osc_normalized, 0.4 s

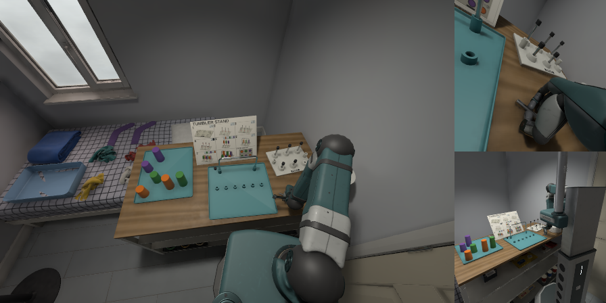R 470 -78 -5, 2 4 -100, 96 -28 0, 0, tips 18 34 105, 19 53 107, 6 44 67. Base. Camera 12 188 959, 60 12 -79, 20 -98 0

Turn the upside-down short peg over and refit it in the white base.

[0.003, 0.000, -0.015, 0.109, -0.038, -0.174, 1.00, 0.000, 0.000, 0.000, 0.000, 0.000, 0.000, 0.000, 0.000, -0.009, 0.000, 0.000, 0.000]
